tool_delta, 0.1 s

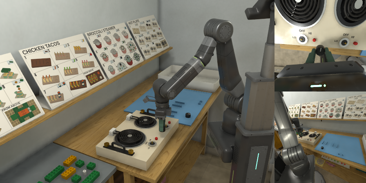R 106 703 1168, 1 100 0, 31 0 95, 32. Base. Camera 830, -1 39 92, 100 3 0

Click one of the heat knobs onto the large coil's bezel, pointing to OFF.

R517461493501501495490
